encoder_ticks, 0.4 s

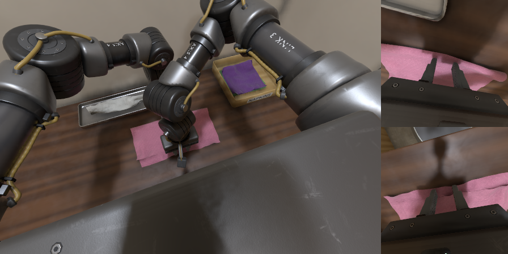R joints 90 0 -117 127 -67 -16 34, 316 -60 25, 0 0 -100, 0 100 0, 36. L joints 87 -14 -114 63 -72 24 -12, 463 -59 27, -28 0 -96, 0 -100 0, 36. Torso joints 730. Base. Camera 110 -22 606, 43 -16 -89, -34 -94 0
3072,2043,714,3488,1281,1868,2432,36,3039,1884,756,2760,1234,2316,1912,36,730,0,0,2048

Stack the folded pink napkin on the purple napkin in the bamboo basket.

3061,2043,707,3473,1284,1860,2418,36,3030,1878,746,2740,1240,2318,1903,36,730,0,0,2048
